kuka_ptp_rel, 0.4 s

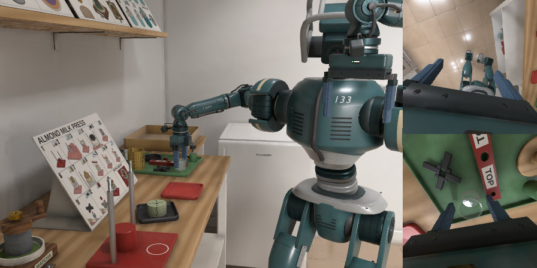R joints 91 140 -102 109 -94 79 -140, 74 -610 37, 2 0 -100, -94 -33 -1, 68. L joints 149 39 -118 101 135 -97 53, 376 182 362, 0 0 -100, 0 -100 0, 110. Torso joints 414. Base. Camera 1176 445 491, -74 -63 -21, -65 76 0

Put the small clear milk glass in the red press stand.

R: GRIP(43.9)
